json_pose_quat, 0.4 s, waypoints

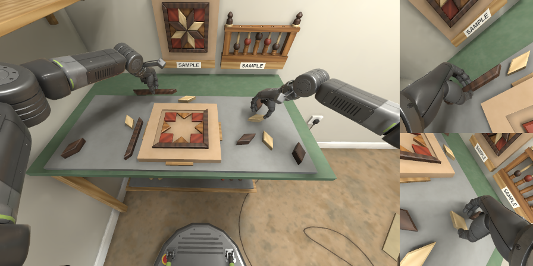R 589 -252 63, 0 0 -100, 83 56 0, 43, tips 15 17 124, 24 76 125, 6 76 125, -10 40 66, -21 39 60. L 710 226 89, 0 0 -100, -100 1 0, 15, tips 15 -31 124, 24 -61 125, 6 -61 126, -9 -40 60, -21 -40 54. Base. Head 1 47. Camera 109 1 518, 62 1 -78, 1 -100 0
{"right": {"position": [0.589, -0.252, 0.063], "rotation": [0.000, 0.468, 0.884, 0.000], "gripper": 0.043, "thumb": [0.015, 0.017, 0.124], "index": [0.024, 0.076, 0.125], "middle": [0.006, 0.076, 0.125], "ring": [-0.010, 0.040, 0.066], "little": [-0.021, 0.039, 0.060]}, "left": {"position": [0.710, 0.226, 0.089], "rotation": [0.000, 0.704, -0.710, 0.002], "gripper": 0.015, "thumb": [0.015, -0.031, 0.124], "index": [0.024, -0.061, 0.125], "middle": [0.006, -0.061, 0.126], "ring": [-0.009, -0.040, 0.060], "little": [-0.021, -0.040, 0.054]}, "base": [0.000, 0.000, 0.000], "head": [0.013, 0.824]}

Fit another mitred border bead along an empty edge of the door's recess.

{"right": {"gripper": 0.044, "middle": [0.006, 0.077, 0.125], "ring": [-0.010, 0.040, 0.065]}, "left": {"position": [0.651, 0.134, 0.089], "rotation": [0.001, 0.704, -0.710, 0.000], "gripper": 0.001, "thumb": [0.016, -0.042, 0.121], "index": [0.023, -0.056, 0.124], "middle": [0.006, -0.056, 0.124], "ring": [-0.009, -0.041, 0.057], "little": [-0.021, -0.040, 0.052]}}
